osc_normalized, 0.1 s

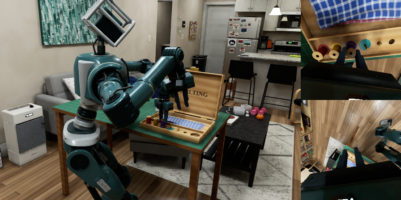R 322 -342 300, 30 13 -94, -95 5 -30, 22. L 381 68 69, 1 0 -100, 42 -91 1, 28. Base. Camera -38 -1190 594, 25 92 -29, 97 -25 3

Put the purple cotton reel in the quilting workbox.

[0.000, 0.000, 0.000, 0.000, 0.000, 0.000, 0.61, 0.002, 0.001, -0.005, 0.000, 0.000, 0.000, 0.66, 0.000, 0.000, 0.000]
